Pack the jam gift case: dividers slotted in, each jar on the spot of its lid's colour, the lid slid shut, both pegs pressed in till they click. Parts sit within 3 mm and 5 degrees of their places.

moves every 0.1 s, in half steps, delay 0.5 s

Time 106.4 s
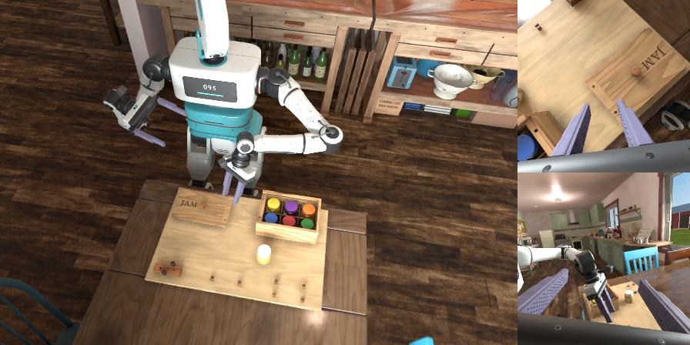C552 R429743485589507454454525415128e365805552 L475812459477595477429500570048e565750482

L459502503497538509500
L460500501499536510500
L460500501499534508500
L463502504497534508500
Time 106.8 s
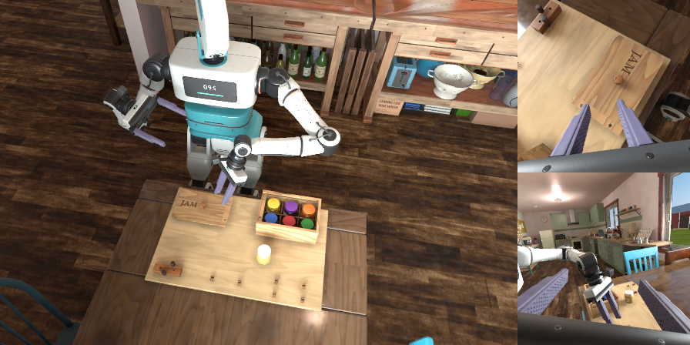C552 R429743485589507454454525415128e365805552 L465812459466592481451500587048e563750480

L470502502497528508500
L478500501500518506500
L489500501501510503500
L496500501
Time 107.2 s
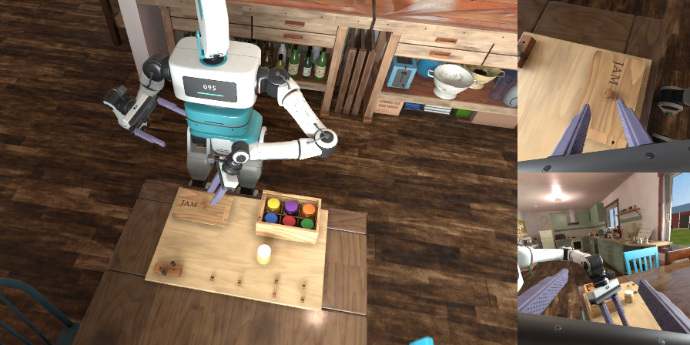C552 R429743485589507454454525415128e365804552 L456812460456589490478500597048e560752479

hold
hold
L496518499
L492538499
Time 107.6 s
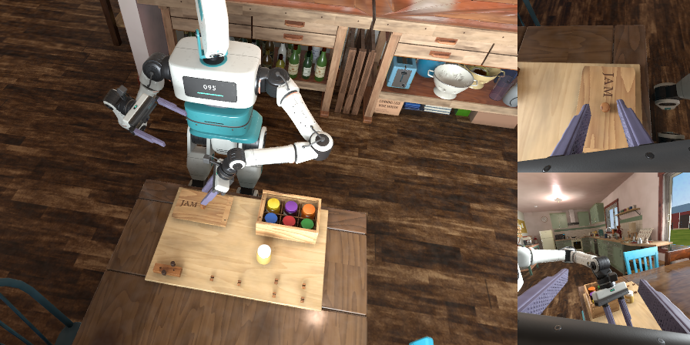C552 R429743485589507454454525415128e365804552 L450813460450587499498500600048e557753477

L489552501500502500500
L491558501
L494550500
L498538499
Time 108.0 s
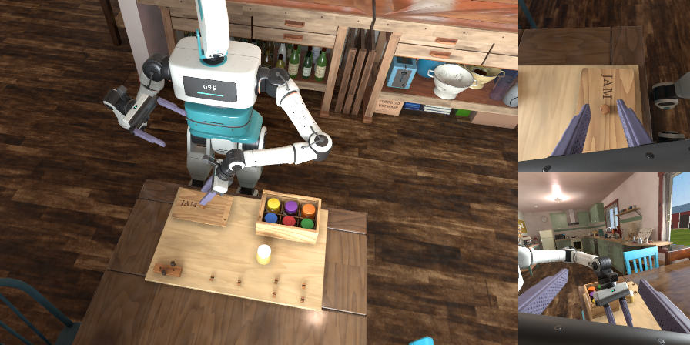C552 R429743485589507454454525415128e365804552 L449813460450587500500500600048e556754477

L499520502
hold
hold
L501500498500498500460
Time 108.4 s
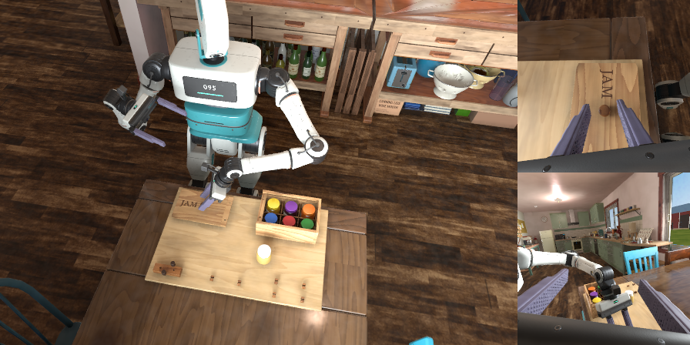C552 R429743485589507454454525415128e365804552 L447825460450587501501499600048e553759477

L501500498500500500460
L500500500500500500460
hold
L499500502500500500460
L499500502500500500475
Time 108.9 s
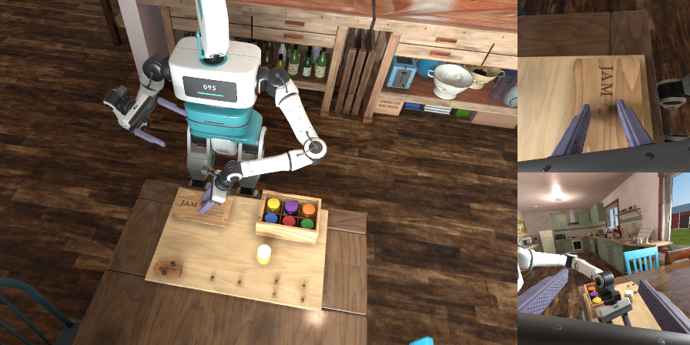C552 R429743485589507454454525415128e365804552 L447828460450587501501500600048e553761478

R498500499500500500489 L500498500
R492506493504504501500 L503492499500494500500
R482514485508510503500 L504484499500488500500
R470522475512518502500 L506482500500480500500e510488501
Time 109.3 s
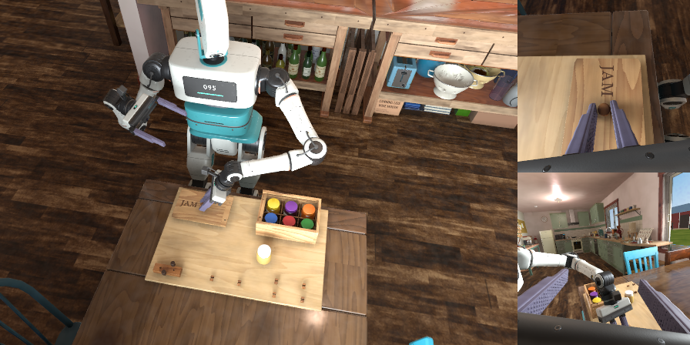C552 R429743485589507454454525415128e365804552 L447828460450587500500500600020e553761478

R460528468516522503490 L509482497500472500500
R453534465519526506500 L509482497500466500500
R448538461521528507500 L511484499500464500500
R445540463523528508500 L511486497500464500500
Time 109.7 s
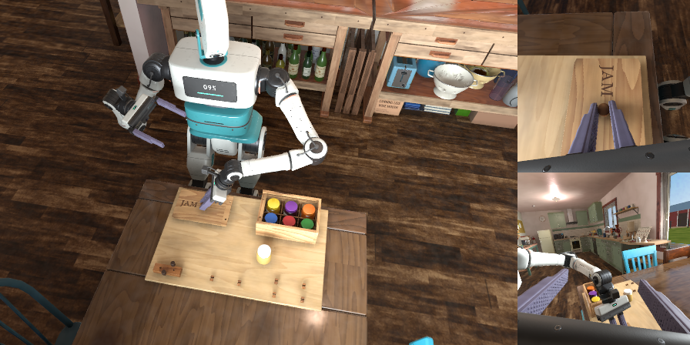C552 R428744484588508453453526416128e364804552 L447828460450587500498500600020e553761478

R444542464522528510500 L511488497500464500500
R443544468522526510500 L511490499500464500500
R442544472522526510489 L511490499500464500500
R441544474523526512500e475480498 L511488497500464500500
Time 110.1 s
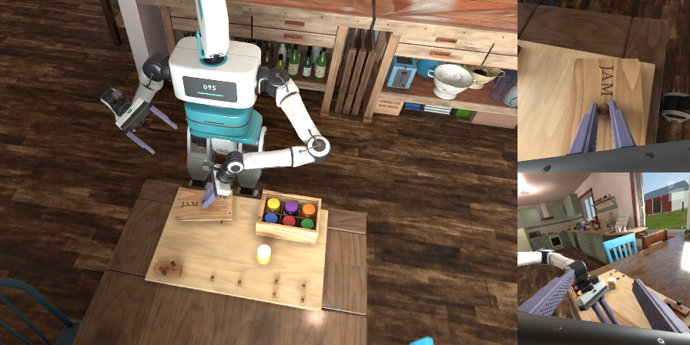C552 R418751477577518439437534430107e361803556 L449823460452587488475500597020e556759478

R443544476523524514479 L511490497500464500500
R441544480523524514500 L511492499500464500500
R440546484524524517500 L511490499500462500500
R437544487524522517500 L511488499500462500500
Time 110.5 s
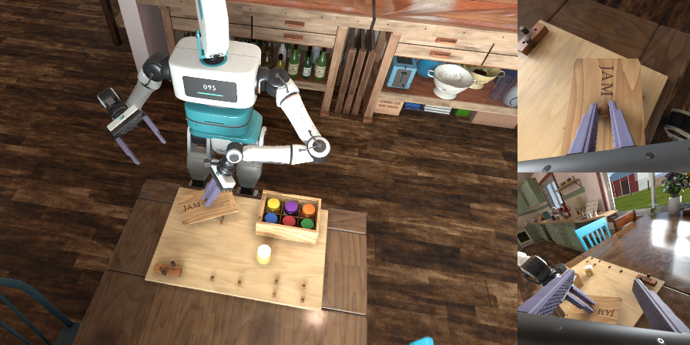C552 R406760469562534429423540451107e355799559 L452821460457587475449500586020e556761479

R438542490524522517489 L511492497500464500500
R437542492524522517500 L511492497500464500500e470506490
R439542494523520518500 L513492500500464500500
R438540496523518518500 L511492499500464500500
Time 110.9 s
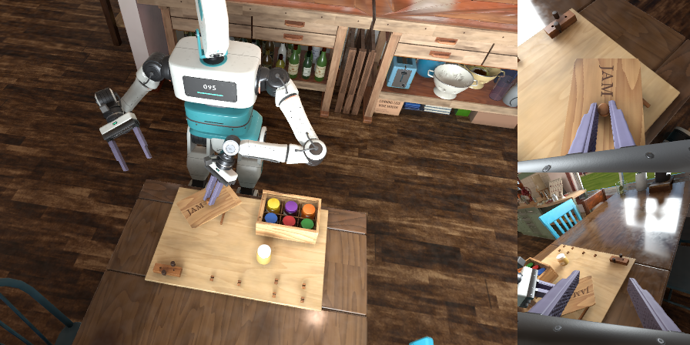C552 R393770464544552427412538474086e349795558 L454819459466587464427500569020e553764479

R437538500525518519489 L511492499500464500500
R438536502525518521500 L511490497500464500500e463490483
R439534505523516520500e479464482 L511490497500464500500e464468475
R443534506523514520500e474456489 L511492497501464498500e464460475
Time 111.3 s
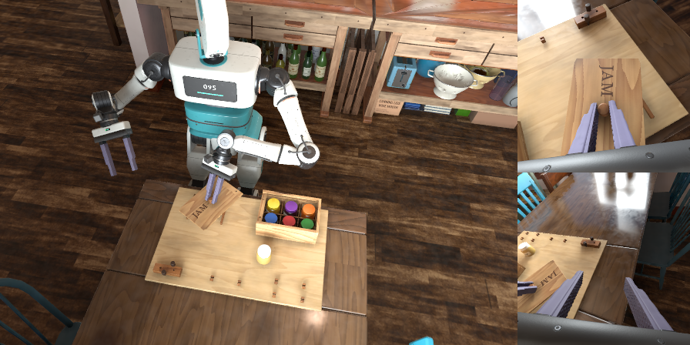C552 R381778462527568432405531493075e342787556 L456817459475587456412500548020e547766477

R449534506521512518500e475454494 L511492497501464498500e463458477
R465532503513508511500e482464502 L513492498500464500500e467458480
R480530502506504506500e492484506 L511492499500464500500e468458483
R493518502503502503500e499496504 L511492499500462500500e466458482
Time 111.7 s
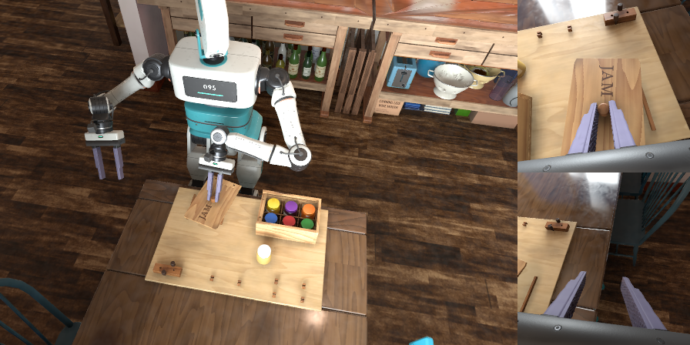C552 R365788462505583445402514513064e337779553 L459815458490586451402499519020e539767475

L511492499500462500500e467458487
L513492500500464500500e472456489
R500500500 L511492499502464501500e473456491
L511492497502464501500e475454494
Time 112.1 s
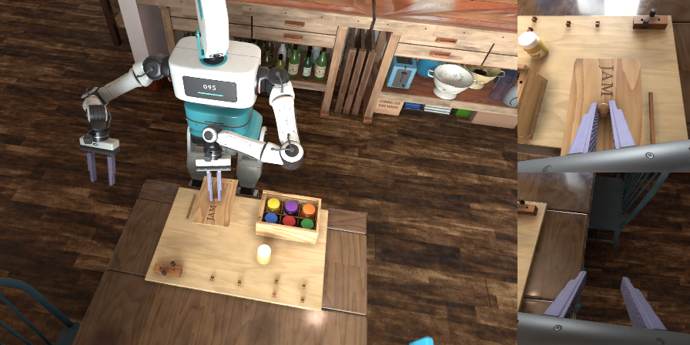C552 R356795463491590456402501521064e332770551 L462813458504586450400500491020e531758470

R500500500 L511494497500464500500e474456496
L511494497500464500500e473454497
L511492499500464500500e475454498
L511492499500464500500e478456501
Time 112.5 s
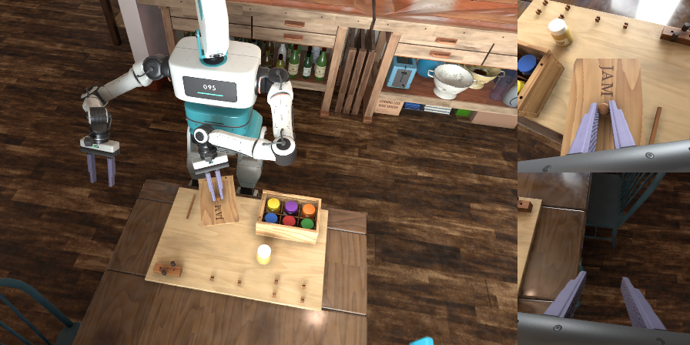C552 R355797463490590457402500522064e331770552 L465811458518586453407500463020e524749467

L511494497500464500500e480460502
L511494497500464500500e484466503
L511494497500464500500e484472503
L511496499500464500500e489484503
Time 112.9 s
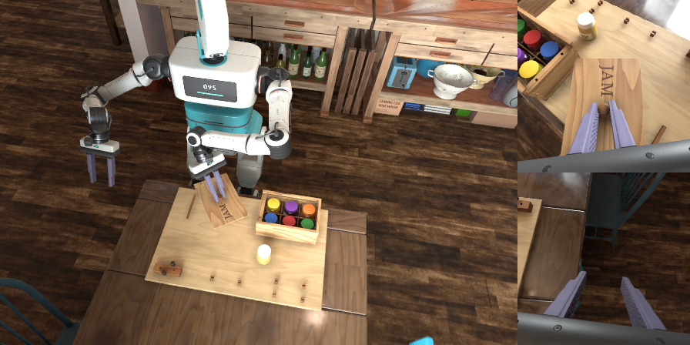C552 R355797463491590457402500522064e331770552 L467810457531587461421500439020e519739466

L511496499498464499500e491480503
L513498498498464499500e492478504
L511496497500464500500e493490502
L511498499500464500500e495486503
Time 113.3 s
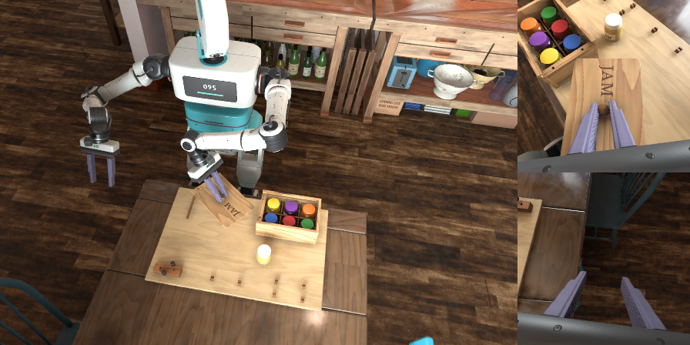C552 R355797463491590457402500522064e331770552 L470809457541587471441500419020e514730466

L511504499500466500500e492482504
L509506499500468500500e484462509
L509508499500472500500e463432521
L507510498500478500500e461438523
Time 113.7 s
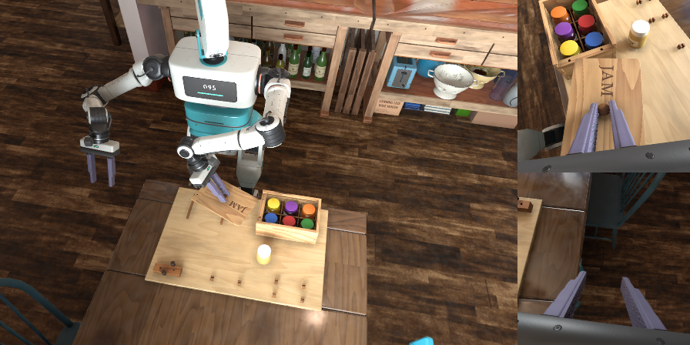C552 R355797463491590457402500522064e331770552 L472808456547586483466500406020e512726467

L503512499499486502500e475472513
L503510499499494502500e488492504
Le497498501
L500498500500500500500
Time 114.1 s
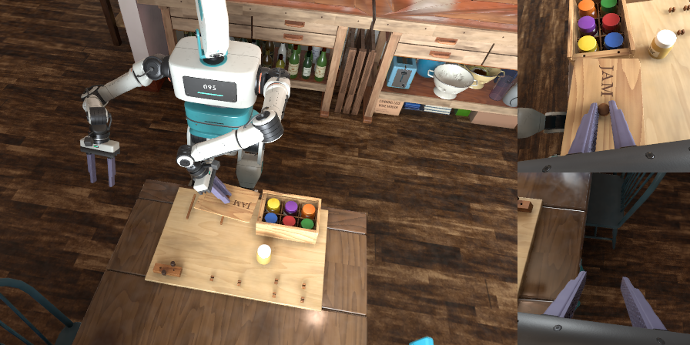C552 R355797463491590457402500522064e331770552 L475809456550586496492500400020e509721468

hold
L500500500
L511502499
L522502497500498500500
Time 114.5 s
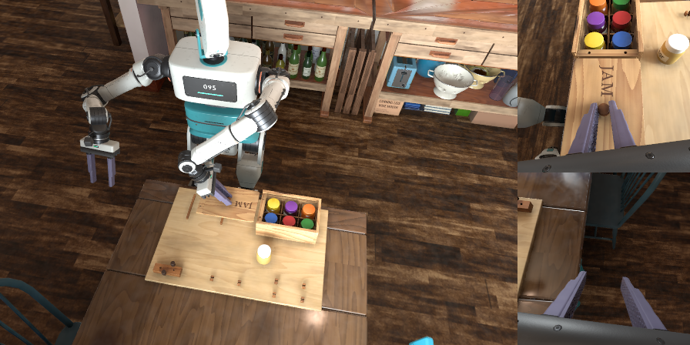C552 R355797463491590457402500522064e331770552 L476811456550587500501500400020e503712471

L527500496
L529500495
L534500494
L542500493
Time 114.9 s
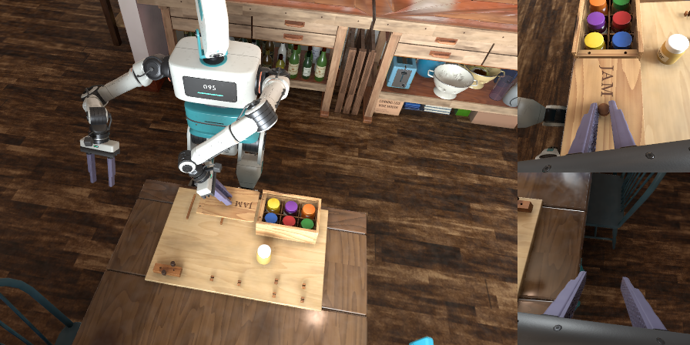C552 R355797463491590457402500522064e331770552 L476811456550587500501500400020e504712471

L563500489
L578500486501500498500
L589500486
L591498486e590508503
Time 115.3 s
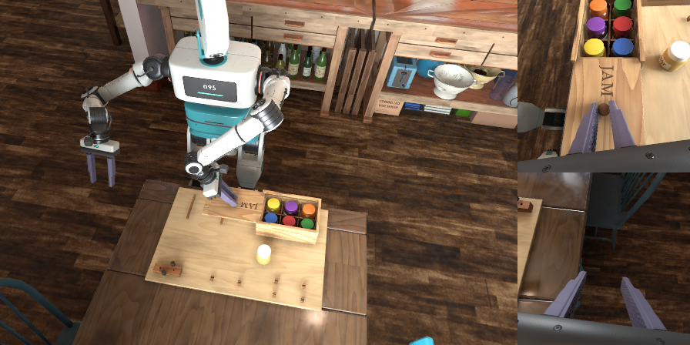C552 R355797463491590457402500522064e331770552 L482812455550587501502500400020e508712471

L591498486e608530505
L591500486e613544510
L592500484e604544518
L587500485e592534527
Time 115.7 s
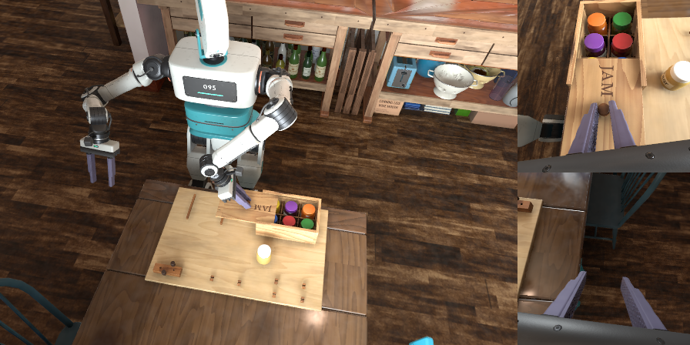C552 R355797463491590457402500522064e331770552 L497812452550587501502500400020e519709470

L571500488e570528525
L553500493
L535500495
L522498497
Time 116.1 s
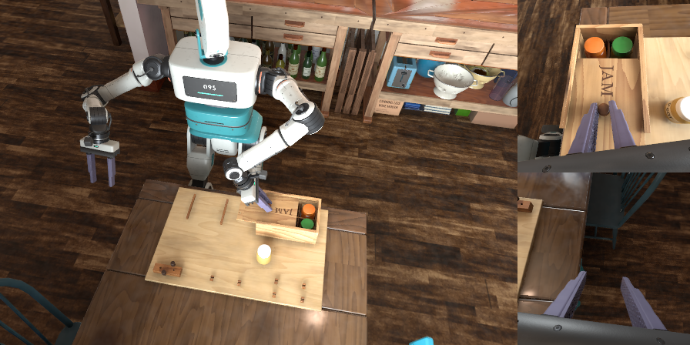C552 R355797463491590457402500522064e331770552 L517812449550587501501500400020e541714472

L511500497
hold
hold
L502500501500500500514
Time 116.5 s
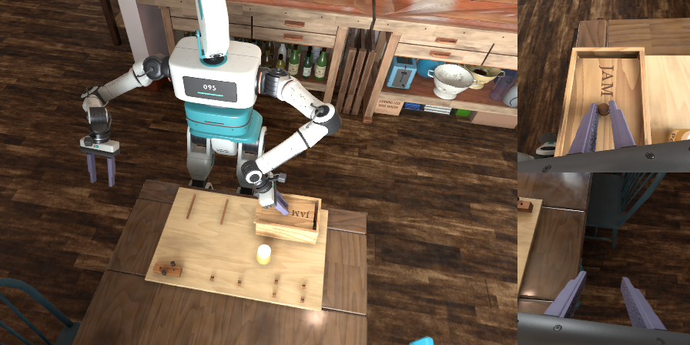C552 R355797463491590457402500522064e331770552 L531812447550587501502500400020e557721477

hold
hold
hold
L498498499
L496484499
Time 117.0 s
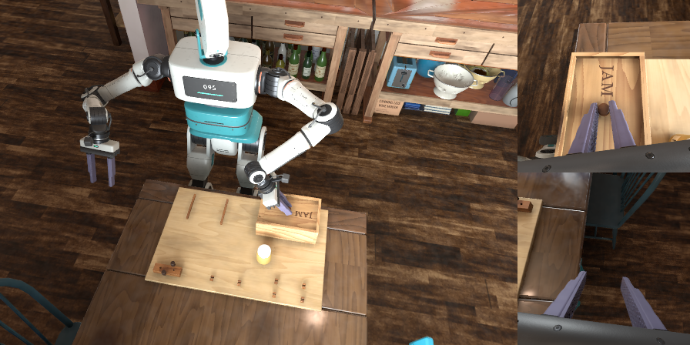C552 R355797463491590457402500522064e331770552 L533812446550587501501500400020e559721478

L492470497500502500500
L480470491500510500500
L463478483500518500497
L446490473500526500500
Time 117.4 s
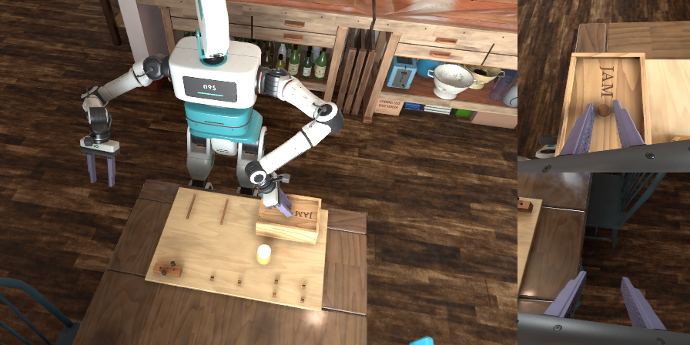C552 R355797463491590457402500522064e331770552 L534812447550587501501500400034e559721479

L431500466500532500500
L425506464500534500500
L424504464499536502500
L425504464499536502500
